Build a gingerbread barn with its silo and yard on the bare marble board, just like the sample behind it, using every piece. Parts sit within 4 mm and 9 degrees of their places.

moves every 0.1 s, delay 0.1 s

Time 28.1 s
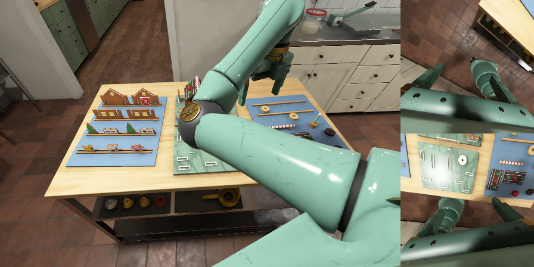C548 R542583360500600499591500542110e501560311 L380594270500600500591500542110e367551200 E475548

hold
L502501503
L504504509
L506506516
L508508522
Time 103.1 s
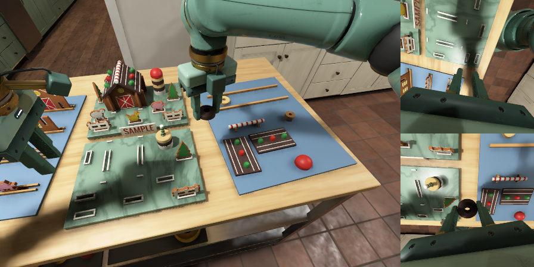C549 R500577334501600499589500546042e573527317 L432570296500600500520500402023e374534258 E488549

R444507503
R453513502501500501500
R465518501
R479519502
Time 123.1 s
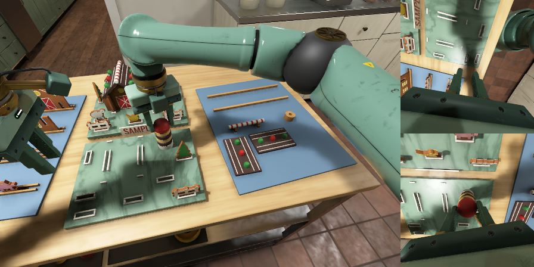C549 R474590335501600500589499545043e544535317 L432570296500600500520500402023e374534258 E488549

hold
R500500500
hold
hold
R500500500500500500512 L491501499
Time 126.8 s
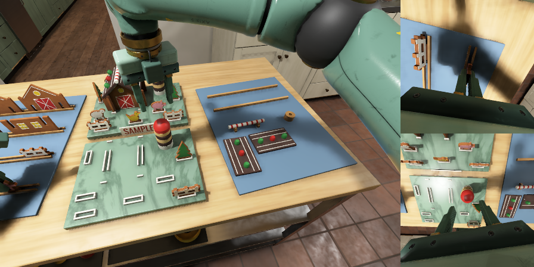C549 R474571335500600500589500545055e544523316 L381604301500600500514500401006e364550230 E488549

hold
L500500500500500500506
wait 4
E509499
E532496
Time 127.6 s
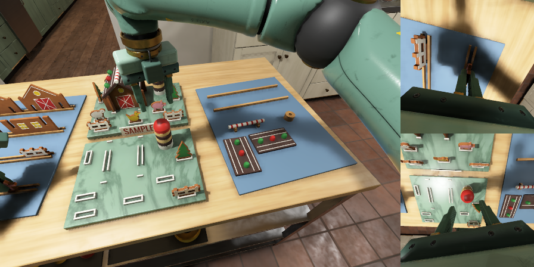C549 R474571335500600500589500545055e544523316 L381604301500600500514500401006e364550231 E488549

E565492
E597488
E619485
E625484
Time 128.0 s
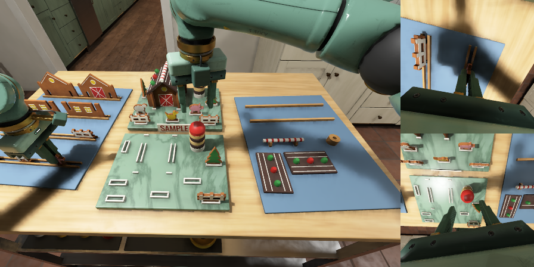C547 R512572337500600500599500511055e570524294 L412605337500600500479500402006e372550277 E509546

E614486
E587489
hold
hold
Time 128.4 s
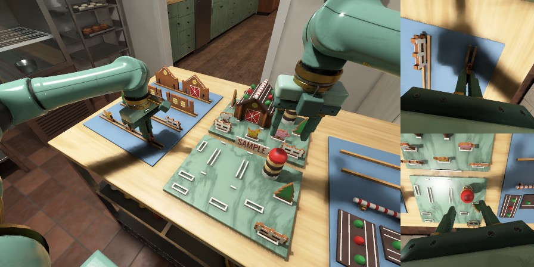C544 R552573323500600500596500472055e589525261 L460606362500600500443500418006e400551322 E532543

hold
hold
hold
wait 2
R504500493 L500491499
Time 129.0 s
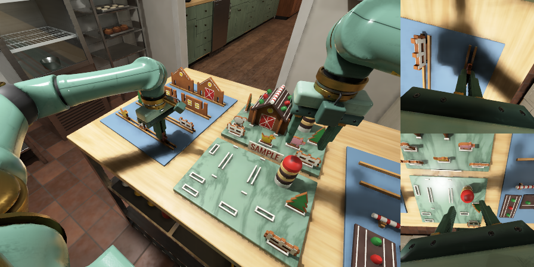C544 R556573321500600500594500467055e591525257 L467606363500600500439500421006e404552326 E534543

R510500485 L501482498
R518499475 L508474493500499500500
R525499467 L516470486
R530499459 L526470476500499500500
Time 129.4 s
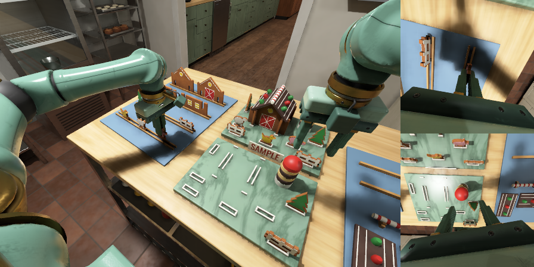C544 R560573315500600500595500467055e597524252 L468599362500600500439500421006e405550327 E534543

R533499455e535501460 L534474469
R534499453e533505457 L539480464
R534500453 L542484462499499500500
R533501454 L542488461
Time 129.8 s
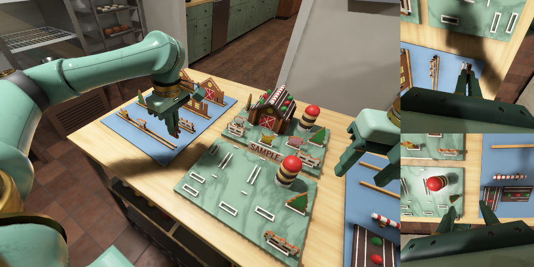C544 R574573296500600501594501467055e613525234 L482588350500600501440501420006e413547332 E534543

R532500456 L543491460500499500500
R528499462 L543494461500499500500
R523499469 L543496461
R516500477 L543499461499499499500
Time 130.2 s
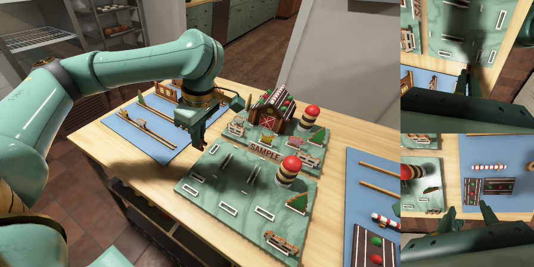C544 R587573278500600501594501467055e622527214 L500584333499600501441500419006e430544338 E534543

R510500485 L543502460e551500504
R505500493 L542505461500499499500e553503500
L542508462e553504496
R500500499 L540513464499499499500e551507492
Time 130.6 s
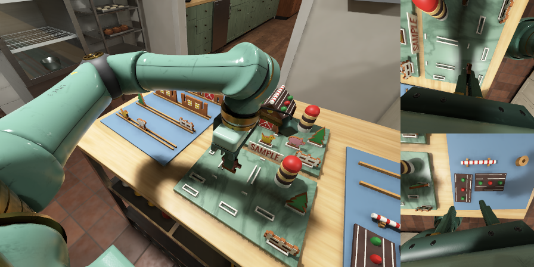C544 R592574271500600500594501467055e624528206 L519585316499600501442500418006e453543340 E534543

R500499499 L538518465e547511489
L529521473500499499500e535516489
L520523482
L511521490
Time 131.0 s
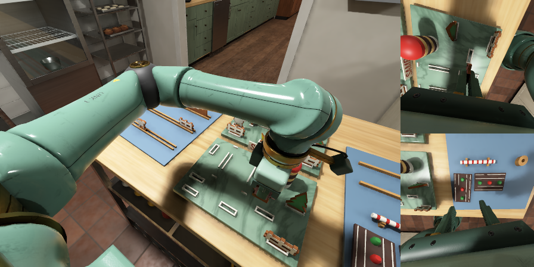C544 R592574271500600500594500467055e623527206 L535593302499600501444500417006e472547336 E534543

L504516496
L500509499
hold
hold
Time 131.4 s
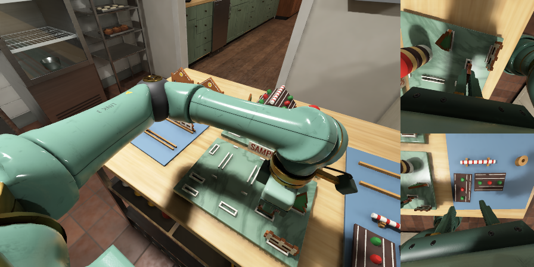C544 R592574271500600500594500467055e624527206 L538600299499600501444500417006e476552334 E534543

hold
L500501500
L500503499
L500505498
L500504499
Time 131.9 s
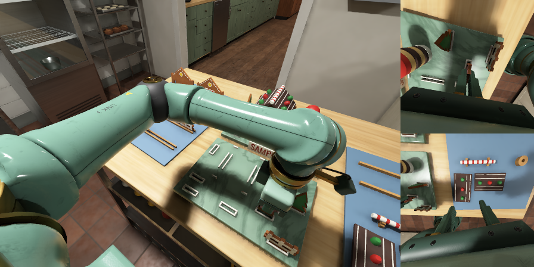C544 R592574271500600500594500467055e624527206 L538601299499600500444500417006e476553334 E534543

L500503500
hold
L501501501
L501500502
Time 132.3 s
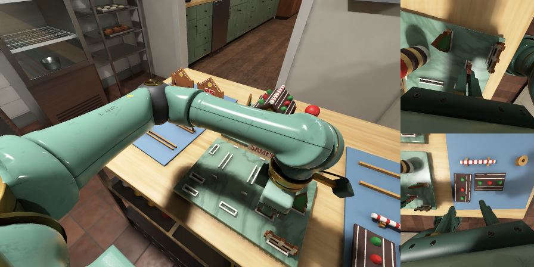C544 R592574271500600500594500467055e624527206 L538602299500600500444500417006e476554334 E534543

L501501502
L500502501
L500504500
L499505500
